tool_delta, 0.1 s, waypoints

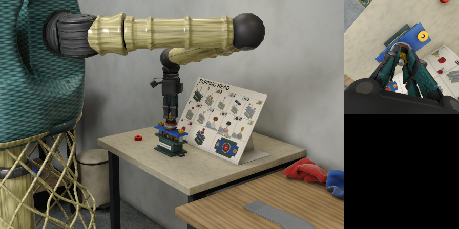R -2 543 1888, 0 100 0, 30 0 95, 17. Base. Camera 708, 0 28 96, 100 -1 0

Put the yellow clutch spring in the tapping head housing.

R500500502500500500514 B500500500
